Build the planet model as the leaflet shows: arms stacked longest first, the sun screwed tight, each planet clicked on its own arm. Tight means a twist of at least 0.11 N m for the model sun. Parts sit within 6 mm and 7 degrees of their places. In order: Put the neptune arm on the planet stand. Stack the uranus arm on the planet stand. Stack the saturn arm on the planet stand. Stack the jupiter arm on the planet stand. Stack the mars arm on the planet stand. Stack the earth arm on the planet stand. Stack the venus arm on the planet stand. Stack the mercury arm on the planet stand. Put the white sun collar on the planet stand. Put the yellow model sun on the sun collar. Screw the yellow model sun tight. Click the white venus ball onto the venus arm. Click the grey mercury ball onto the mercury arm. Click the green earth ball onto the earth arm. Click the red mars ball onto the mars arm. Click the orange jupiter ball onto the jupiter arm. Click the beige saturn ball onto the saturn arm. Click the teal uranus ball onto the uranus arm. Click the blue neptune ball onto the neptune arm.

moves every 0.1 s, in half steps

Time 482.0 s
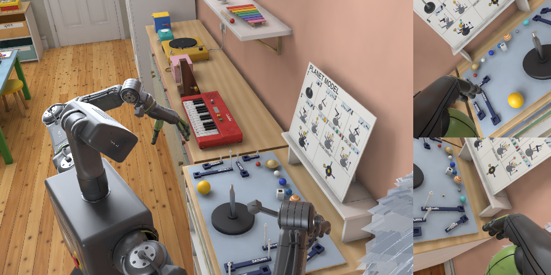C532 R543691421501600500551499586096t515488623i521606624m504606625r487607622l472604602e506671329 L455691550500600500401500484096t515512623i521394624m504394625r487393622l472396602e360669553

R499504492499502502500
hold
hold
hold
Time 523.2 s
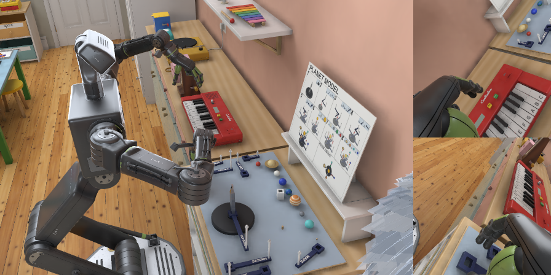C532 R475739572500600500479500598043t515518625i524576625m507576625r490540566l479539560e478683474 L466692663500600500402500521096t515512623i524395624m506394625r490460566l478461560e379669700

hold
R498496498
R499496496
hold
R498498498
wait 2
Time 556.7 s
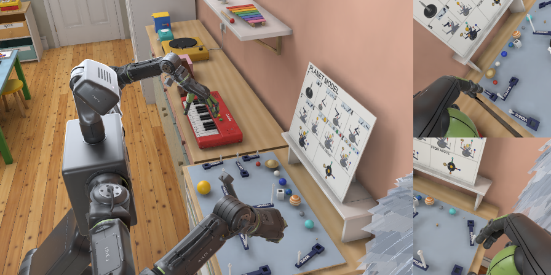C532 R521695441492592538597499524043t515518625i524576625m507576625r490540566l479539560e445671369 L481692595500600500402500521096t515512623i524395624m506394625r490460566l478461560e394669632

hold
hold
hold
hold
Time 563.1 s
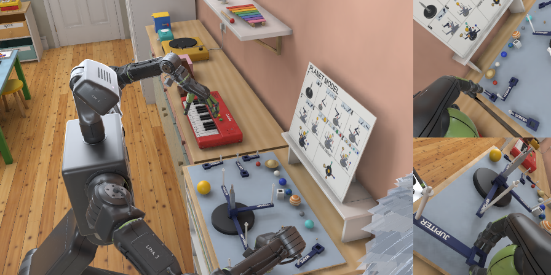C532 R527741452500600500474500597022t515528624i524566625m506566625r490541557l478541552e476690387 L481692594500600500402500521096t515512623i524395624m506394625r490460566l478461560e394668632

R498424502e507470497
R496392509e507462497
R491376521r500501499l500501499e515460505
R481382549500502502500
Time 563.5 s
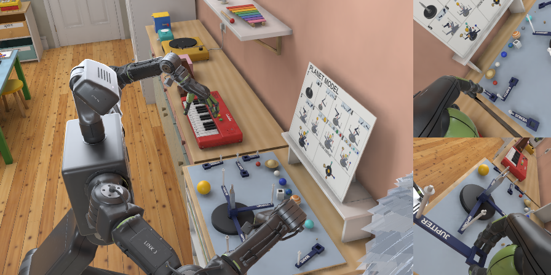C532 R526718455501600501474500597022t516528624i524566625m506566625r490542556l478541551e477682387 L481692594500600500402500521096t515512623i524395624m506394625r490460566l478461560e394668632

R471396578
R462428602500502500500
R456460619
R454482627502504500500
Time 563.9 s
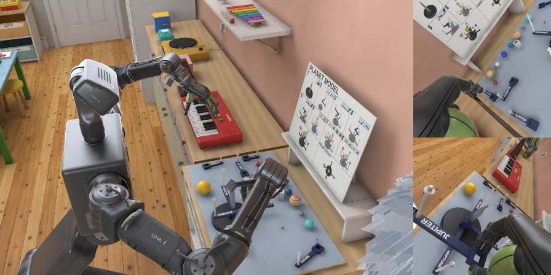C532 R518705475500600500475500597022t516528624i524566625m506566625r490542556l478542551e486679395 L481692594500600500402500521096t515512623i524395624m506394625r490460566l478461560e394668632

R454494627e546496561
R456500617e543492565
R461502604500502500500
R468506583
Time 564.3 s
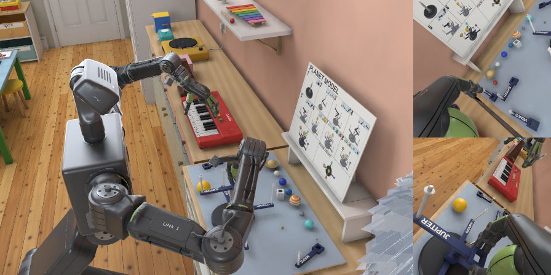C532 R508705503500600500477500597022t516529624i524566625m506566625r490542556l478542551e495678410 L481692595500600500402500521096t515512623i524395624m506394625r490460566l478461560e394668632

R477510559
R487506530
R494502507
hold
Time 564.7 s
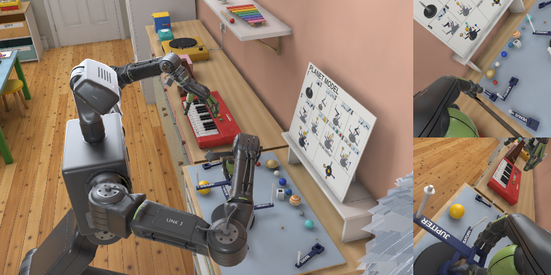C532 R506707509500600500477500597022t516528624i524566625m506566625r490542556l478542551e498678416 L481692595500600500402500521096t515512623i524395624m506394625r490460566l478461560e394668632

hold
hold
hold
R500502498502500498500
R501508496502498500500
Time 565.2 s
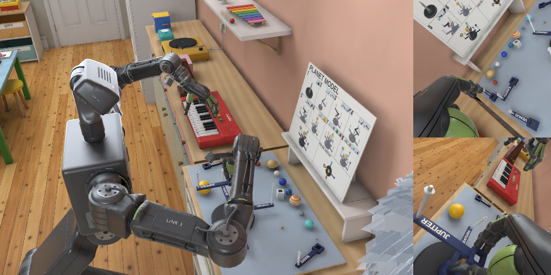C532 R506707509500600501477499597022t516528624i524566625m506566625r490542556l478542551e498679416 L481692595500600500402500521096t515512623i524395624m506394625r490460566l478461560e394668632

R501520496502498500500
R501530496
R498532498
R498530498
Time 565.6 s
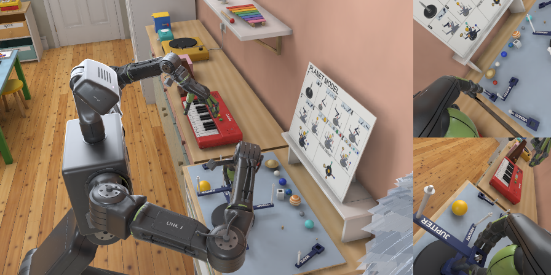C532 R506714509500600502477498597022t516528624i524566625m506566625r490542556l478542551e497682415 L481692595500600500402500521096t515512623i524395624m506394625r490460566l478461560e394668632

R498526498
R498522498
R498514498
R498510498t501525491i498487496r500501500
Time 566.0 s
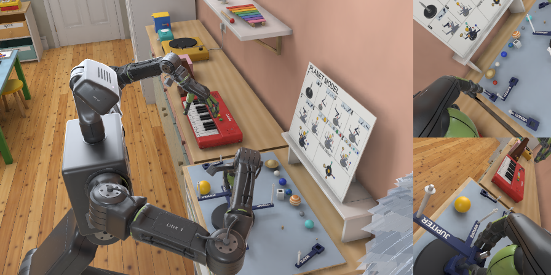C532 R506718509500600502477498597022t516528624i524566625m506565625r490542556l478542551e497685415 L481692595500600500402500521096t515512623i524395624m506394625r490460566l478461560e394668632

hold
hold
R500498498
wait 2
R500504498499500506500
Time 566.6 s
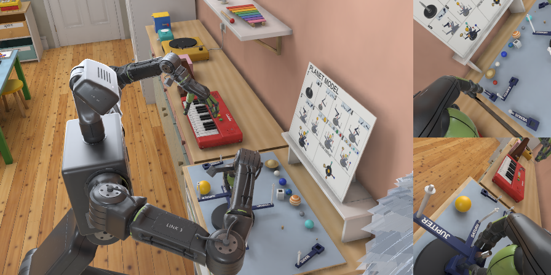C532 R506719509500600502477498597022t516528624i523566625m506565625r490543556l478542551e497685415 L481692595500600500402500521096t515512623i524395624m506394625r490460566l478461560e394668632

R502510498499498514500
R504518499497498524500
R506524499496498530500
R506528499495498534500e507516526
